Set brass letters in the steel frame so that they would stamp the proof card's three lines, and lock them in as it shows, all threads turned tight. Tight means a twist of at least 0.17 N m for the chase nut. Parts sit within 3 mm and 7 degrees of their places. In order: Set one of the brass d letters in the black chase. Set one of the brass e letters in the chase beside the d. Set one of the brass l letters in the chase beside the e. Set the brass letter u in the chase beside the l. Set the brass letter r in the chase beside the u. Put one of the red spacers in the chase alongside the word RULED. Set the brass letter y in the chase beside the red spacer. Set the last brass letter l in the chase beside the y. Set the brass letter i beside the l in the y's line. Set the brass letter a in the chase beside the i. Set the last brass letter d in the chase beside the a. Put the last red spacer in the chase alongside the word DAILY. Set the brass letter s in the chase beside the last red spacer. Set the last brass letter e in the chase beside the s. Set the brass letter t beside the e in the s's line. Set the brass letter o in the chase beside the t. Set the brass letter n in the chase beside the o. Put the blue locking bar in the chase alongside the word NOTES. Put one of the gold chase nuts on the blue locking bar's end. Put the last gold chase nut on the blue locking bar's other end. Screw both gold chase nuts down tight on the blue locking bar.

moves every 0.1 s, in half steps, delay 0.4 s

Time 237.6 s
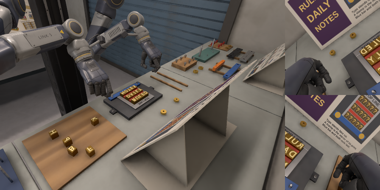C536 R466591375500600500574500433018t517524607i517570608m506543574r490540566l479540559e414539323 L514591428500600500426499567018t517476606i517430607m506457575r490459566l479461560e435584452

L501502502
hold
hold
hold
Rt500499501i499501502m500500501
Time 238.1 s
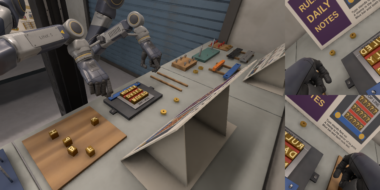C536 R467591376500600500574500433018t517524607i517570608m506543574r490540566l479540559e414540323 L514591428500600500426500567018t517476606i517430607m506457575r490459566l479461560e435584452

Rt501494508i499508510m499501512
Rt502482516i501521516m498515535
Rt499471515i505529513m499537546
Rt500472508i505523506m501557536
Rt498482501i505510501m502546516
Rt498492499i503504499m501528502
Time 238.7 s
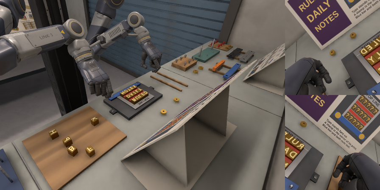C536 R467591376500600500574500433025t518520612i516576616m506543582r490540566l479540559e414540323 L514591428500600500426500567018t517476606i517430607m506457575r490459566l479461560e435584452

hold
Rm500504499
R508500503499500498500t499508502i501490501m500492500 L499490503
R528500502496500497500t500515502i501485501m500488500 L499474503
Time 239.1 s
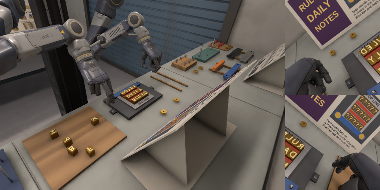C536 R467591376500600500574500433096t517489623i522603625m506600626r490540566l479540559e414540323 L514591428500600500426500567018t517476606i517430607m506457575r490459566l479461560e435584452

R546500503496500495500t500514501i500487500m500488500 L504464503497500499500
R557500504i500490500m500489500 L511470504e577532545
R563498501i500488500m500488500e536494511 L518474505499500498500e603536586
R560498500i500488500m500488500e535492512 L517482508500500500500
